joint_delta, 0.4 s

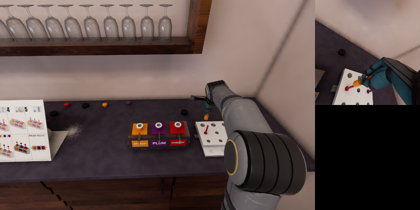R joints 6 12 -5 97 -17 37 29, 545 -108 196, 0 0 -100, 88 -48 0, 0, tips 13 33 104, 18 44 105, 3 45 105. Torso joints 578. Base. Camera 25 155 662, 78 -3 -63, -4 -100 0

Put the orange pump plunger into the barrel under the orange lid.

R360474539524377569720500t499503499i500499499m500497499
